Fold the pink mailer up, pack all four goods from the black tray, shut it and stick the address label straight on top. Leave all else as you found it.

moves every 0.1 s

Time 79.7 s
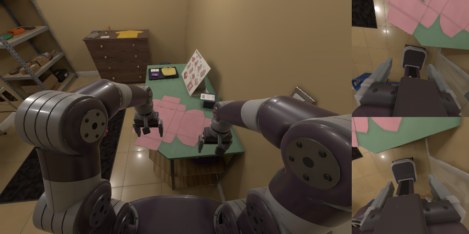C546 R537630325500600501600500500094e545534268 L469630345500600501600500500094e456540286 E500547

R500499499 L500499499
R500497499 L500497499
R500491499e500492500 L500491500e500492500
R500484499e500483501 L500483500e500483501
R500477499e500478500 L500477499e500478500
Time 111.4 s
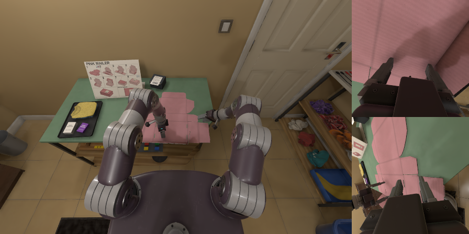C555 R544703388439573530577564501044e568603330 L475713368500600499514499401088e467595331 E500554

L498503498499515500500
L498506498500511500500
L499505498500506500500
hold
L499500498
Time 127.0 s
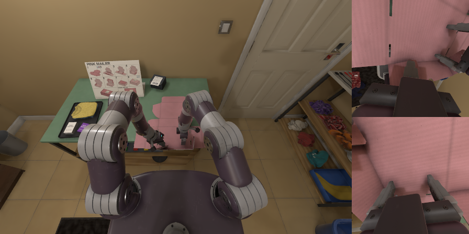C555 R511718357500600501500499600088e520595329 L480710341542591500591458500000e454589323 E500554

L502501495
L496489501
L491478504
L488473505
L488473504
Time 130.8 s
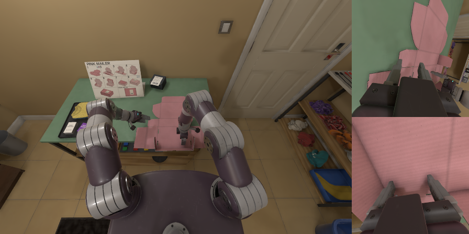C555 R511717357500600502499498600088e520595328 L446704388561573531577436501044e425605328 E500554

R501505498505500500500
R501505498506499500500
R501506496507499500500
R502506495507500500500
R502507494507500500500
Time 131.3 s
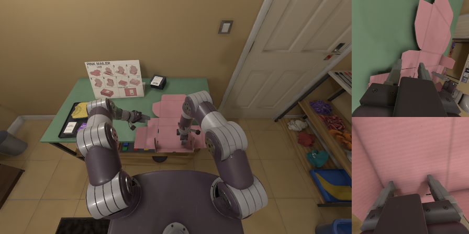C555 R511717357500599512499488599089e520594326 L447704388561573531577436501044e425605328 E500554

R502507495507500500500
R502507495506500500500
hold
hold
hold
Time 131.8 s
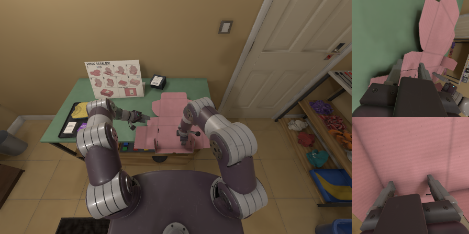C555 R511717357500598518499482598088e521595319 L446704388561573531577436501044e425606328 E500554

hold
L503510499
L505519501
L508519500
L510512499
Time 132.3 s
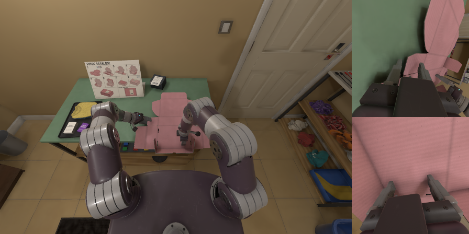C555 R511717357500598518499482598088e521595319 L448710389561573531576436501044e426611328 E500554

L511506498
L511501498
R502507495 L510498500
R503506496 L508495502
R503506496500500499500 L507490501499501500500
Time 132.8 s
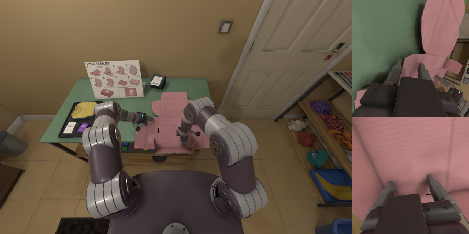C555 R511716357500598518499482598088e521595319 L453710390561573531577436501044e429611329 E500554

R502506496498500499500 L506486499
R502506495497500500500 L508483498499502501500
R502506496497500500500 L511480498498502501500
R503506496497500499500 L514479499498502502500
R503506497497500499500 L517481498497502504500
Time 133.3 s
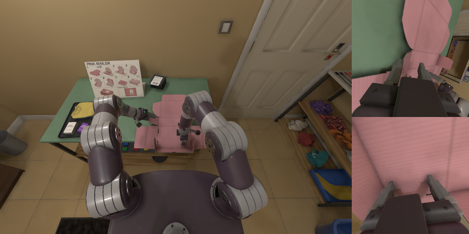C555 R511717356500599511499489599088e520593325 L457701390560575527578437501044e432602329 E500554

R503506498498500500500 L521485498497502504500
R502506499498500500500 L524489498497503505500
R502506500498500499500 L528494498497503505500
R502506500498500499500 L530498499497502505500
R502506500499500500500 L531504498497502505500
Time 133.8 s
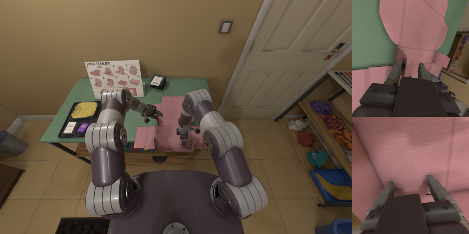C555 R511717357500600504500496600089e519594328 L471696390553582520584446501044e443595331 E500554

R501506500499500500500 L532509498497502505500
R501505500499500499500 L530515498497502505500
L526518499497502505500
R502505500501500500500 L521520497498501505500
L517520497500500505500
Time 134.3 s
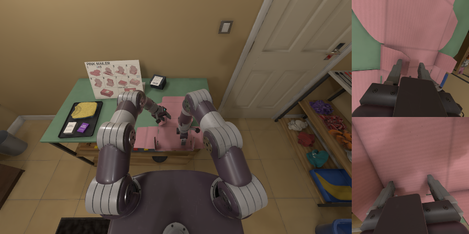C555 R511717357500600501500499600089e520594329 L483704390546588514589454501044e454600333 E500554

L512518497501500504500
L508515497501500503500
L504508498
L501500497
L493481498500500497500
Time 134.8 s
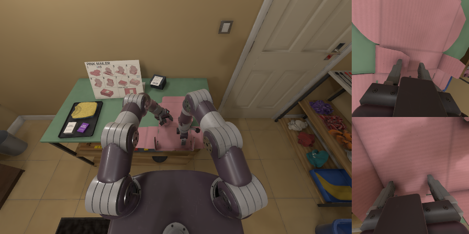C555 R511717357500600501500499600089e520594329 L487709390542590514591458501044e458604334 E500554

L485463498500500494500
L476455498502499492500
L470458499503499493500
L475475506502499502500
L483493513500500513500
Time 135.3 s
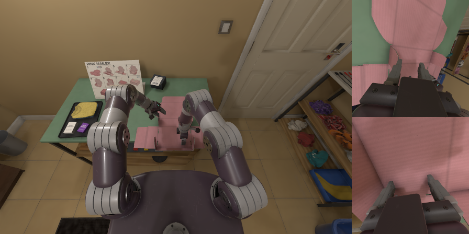C555 R511717357500600501500499600089e520595329 L474691392545588518589454501044e449590331 E500554

L488501516499500518500
L488502517500500519500
R501505499 L488501517500500519500
L487501516500500519500
L487501515500500520500
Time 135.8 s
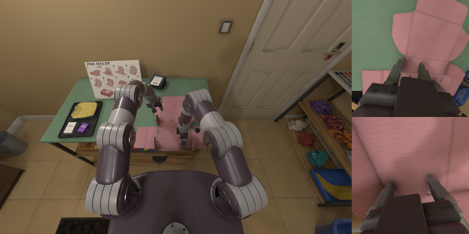C555 R511717357500600501500499600089e520594329 L467692402514598517599486501044e455592333 E500554

L487501515501500519500
L491500509501500513500
hold
hold
hold
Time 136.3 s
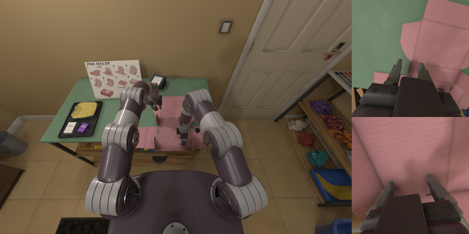C555 R511717357500600501500499600089e520594329 L464692406500598517600500501044e459596334 E500554

hold
R501507499
R501508499
R501509499
R501510499
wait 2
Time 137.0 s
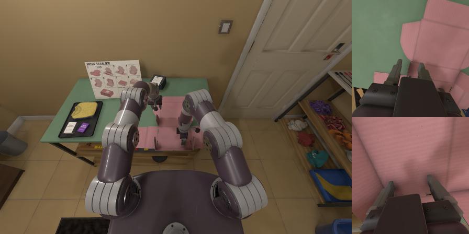C555 R511718357500600501500499600089e520595329 L464692406499598518600500501044e459596335 E500554

L503516497500500500460
L505531497500501500460
L504537496500501500460
L501533495500500500485
L500521492
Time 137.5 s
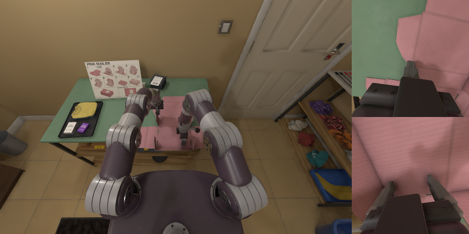C555 R511718357500600501500499600089e520595329 L466705406499599517600500501000e460608336 E500554

L500507489
L500498488
L500493488
L500489488499500500500
L501486488498500500500
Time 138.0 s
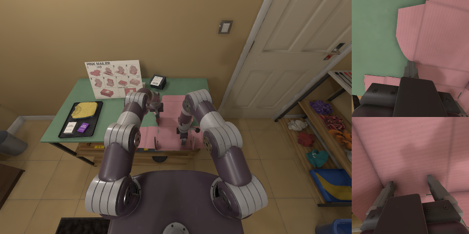C555 R511718357500600501500499600089e520595329 L466705402500598517600500501000e460602335 E500554

L501484485497500500500
L500484481496500500500
L500487477496500500500
L500488475496500500500
L501490472496500500500
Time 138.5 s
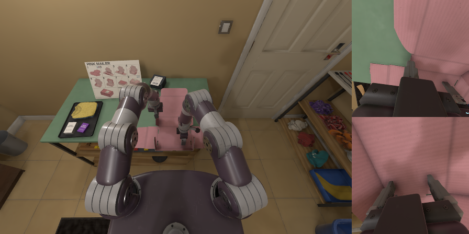C555 R511718357500600501499499600089e520595329 L466696392500599513600500500000e460590332 E500554

L501492472496500500500
L500496471496500500500
L500500471496500500500
L501503472
L501505474
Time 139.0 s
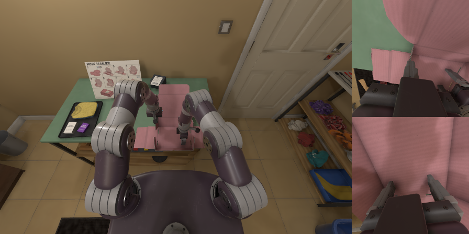C555 R511718357500600501499499600089e520595329 L466694380500600509600500500000e460581328 E500554

L500508476
L500510478
L500510482
L500509486
L500507492
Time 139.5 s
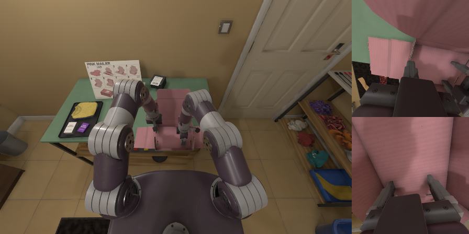C555 R511718358500600501499499600089e520595330 L466697369500600508600500500000e461580327 E500554

hold
L500504500499500500500
hold
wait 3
L500504500
hold
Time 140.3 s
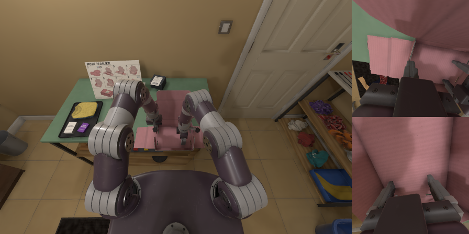C555 R511718358500600501499499600089e520595330 L466698368500600508600500500000e461580327 E500554

hold
hold
R501489499501500500489
R501468498 L500505500
R502453497501501500500 L500504500
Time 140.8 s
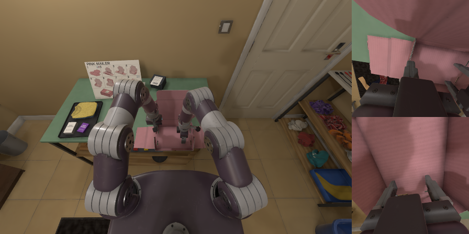C555 R511714357500600501499499600077e520589328 L466698368500600507600500500000e461579326 E500554

R504452492500501499500
R509456486 L500504499
R515462480
R522474478
R526489480
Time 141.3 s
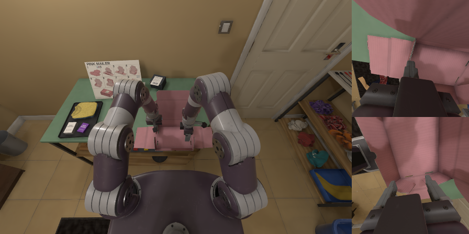C555 R517690350500600502500498600078e526568319 L466698368500600508600500500000e461580326 E500554

R525507486499500500500
R520520494
R511522502 L500505500
R503517509
R500510516
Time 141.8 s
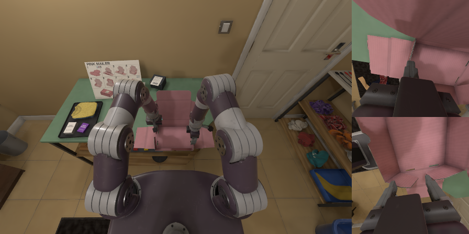C555 R525697349500600501500499600078e530573323 L466698368500600508600500500000e461580326 E500554

R500507520 L500504500
R500509521
R500509520
R500507512
hold
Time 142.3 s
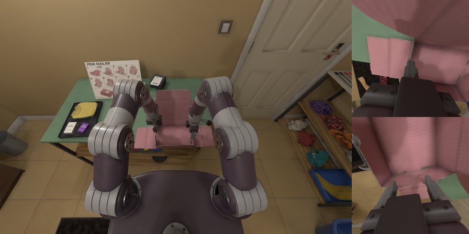C555 R525699359501600500500500600076e531578327 L466698368500600508600500500000e461580326 E500554

hold
L493494489501500500500
L486485478503500500500
L482487469507500499500
L482498462510500499500
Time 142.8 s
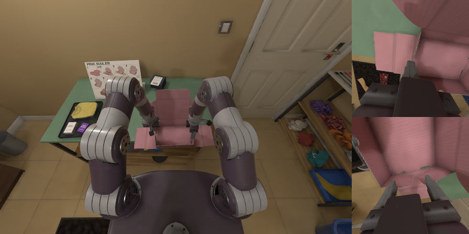C555 R525699359501600502500498600077e531577326 L461694360501599513600499500000e458573321 E500554

R495506499e501513506 L481505459511500500500e487498495
R491506499e496515506 L481508458512500501500e488505498
R489506499e494515506 L484512460513500501500e490515501
R489506499e494515506 L490515464514500501500e493525504
R490507500e495514507 L495519468516500501500e497536508
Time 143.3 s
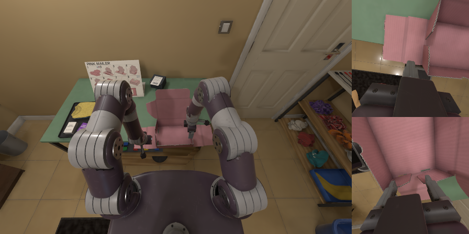C555 R522698360501600502501498600077e529578326 L453697341501594533600499500000e452575319 E500554

R490507499 L498520472516500499500e496545511
R490506498 L501519483511500492500
R490506498 L502517494504500485500
R490506499 L502515501501499481500
R491505498 L501515501500500480500
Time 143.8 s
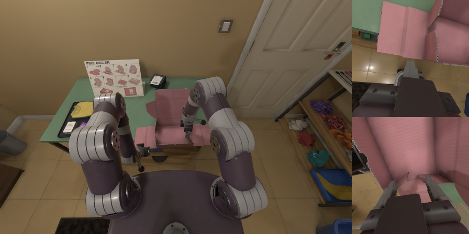C555 R516698359501600502500498600077e525577325 L453706332515586549598482500000e439591321 E500554

R495504498 L501514501499500479500
L501514501499500480500
L501513501500500480500
L500512501500501481500
L499508500500501488500
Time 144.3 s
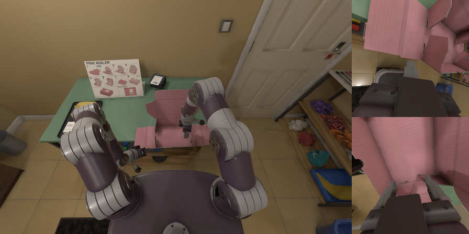C555 R515698359500600502500498600078e525578324 L453713332545575548586449501000e417603317 E500554

hold
R501503497
hold
hold
R501505498 L500502499
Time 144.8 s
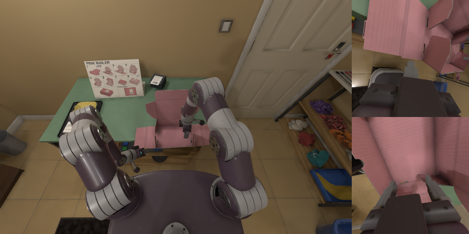C555 R515698359500600502500498600078e525578324 L453713332548574548584446500000e415604317 E500554

R501508498
R501510498
R501510498
R501509498
R501509497
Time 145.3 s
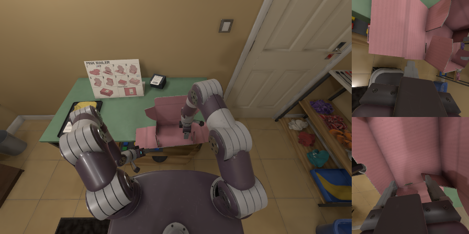C555 R515701359500600502500498600077e524580325 L453714332548574548584446500000e415605316 E500554

R501509497
R501511497
hold
R502510496
hold
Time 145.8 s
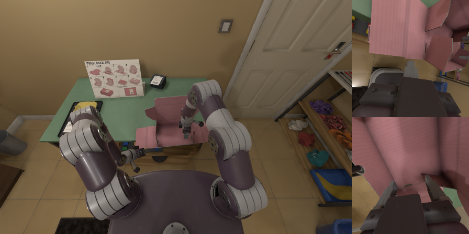C555 R515702360500600504500496600077e524581327 L453714333548574548584446500000e415605318 E500554

hold
R502510496 L501479500
R502512496 L501460501
R502513495 L503459510501498504500
R503514495 L505468521501496509500
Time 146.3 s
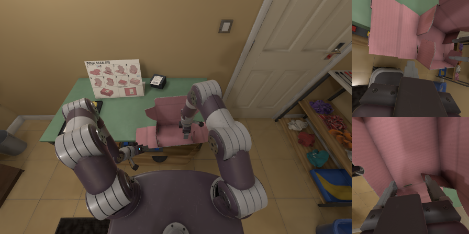C555 R515702361500600505500495600077e524581327 L453701335545575549585448501000e419591317 E500554

R503515495 L506477532502495513500
L507482538503494516500
L508486541503493517500
L509488541503493516500
L513498542503495511500
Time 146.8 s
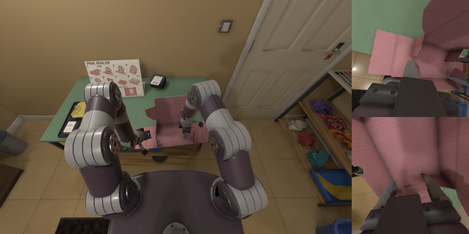C555 R514702361500600506500494600077e524581327 L456691354518581556595472510000e445576320 E500554

L517508541
L515516534500499502500
L511517525
L507511513
hold
